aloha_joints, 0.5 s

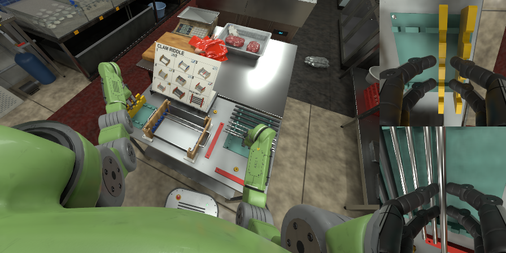R joints 3 -20 35 91 144 102 -22, 500 -237 52, 37 -9 -93, -90 21 -38, 6, tips 18 -11 145, 18 11 145, -18 11 145, -18 -11 146. L joints 34 35 22 42 139 121 1, 553 510 100, 1 0 -100, 24 97 0, 17, tips 18 17 146, 18 -17 147, -18 -17 147, -18 17 146. Torso joints 767. Base. Head 13 60. Camera 99 16 789, 49 11 -87, 23 -97 0
[0.586, 0.607, 0.380, 0.727, 2.420, 2.109, 0.020, 0.14, 0.018, 0.017, 0.146, 0.018, -0.017, 0.147, -0.018, -0.017, 0.147, -0.018, 0.017, 0.146, 0.054, -0.342, 0.611, 1.587, 2.520, 1.778, -0.379, 0.05, 0.018, -0.011, 0.145, 0.018, 0.011, 0.145, -0.018, 0.011, 0.145, -0.018, -0.011, 0.146, 0.767, 0.000, 0.000, 0.000, 0.228, 1.045]

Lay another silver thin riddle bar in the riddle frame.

[0.586, 0.607, 0.380, 0.727, 2.420, 2.109, 0.021, 0.14, 0.018, 0.017, 0.146, 0.018, -0.017, 0.147, -0.018, -0.017, 0.147, -0.018, 0.017, 0.146, -0.241, -0.327, 0.759, 1.605, 2.257, 2.085, -0.285, 0.00, 0.018, 0.003, 0.139, 0.018, -0.008, 0.136, -0.018, -0.008, 0.136, -0.018, 0.010, 0.136, 0.767, 0.000, 0.000, 0.000, 0.226, 1.042]
